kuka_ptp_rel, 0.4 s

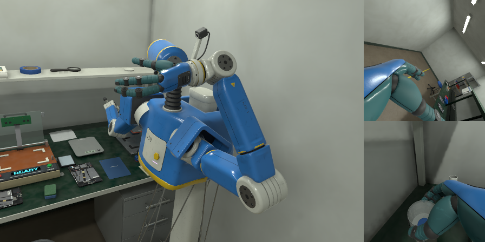R joints 2 44 110 55 -50 -50 99, -114 -928 872, -1 -70 -72, -100 -1 3, 62, tips 16 9 124, 22 85 126, 4 86 125. L joints 38 94 40 119 88 -86 138, 396 306 1522, 74 -68 -1, -65 -71 26, 96, tips 15 12 123, 21 -106 124, 4 -106 125. Torso joints 619. Base. Camera 667 864 1673, -57 -73 -39, -81 57 11

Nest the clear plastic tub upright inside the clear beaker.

R: PTP_REL {A1 0.06, A2 -0.02, A3 0.02, A4 0.32, A5 0.13, A6 -0.17, A7 -0.29}
R: GRIP(76.2)
R: SET_thumb({thumb_x 0.1, thumb_y -8.9, thumb_z 0.1})
R: SET_index({index_x -0.3, index_y 7.7, index_z 0.0})
R: SET_middle({middle_x -0.2, middle_y 7.0, middle_z 0.0})
L: PTP_REL {A1 -0.02, A2 -0.07, A3 0.05, A4 0.01, A5 -0.03, A6 -0.05, A7 -0.03}
